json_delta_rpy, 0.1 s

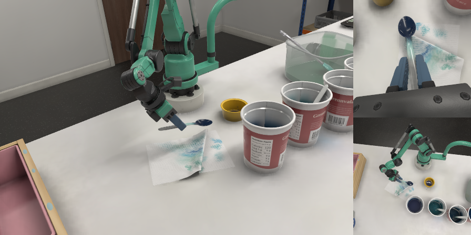R 205 -153 946, 8 53 -84, 99 -15 0, 13. Camera 737 -493 1370, -71 45 -54, 57 81 -8

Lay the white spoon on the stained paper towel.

{"arm": {"position": {"x": 2.5, "y": -7.7, "z": -3.4}, "rotation": {"roll": -1.8, "pitch": 0.4, "yaw": 3.8}, "grip": 0.00}}
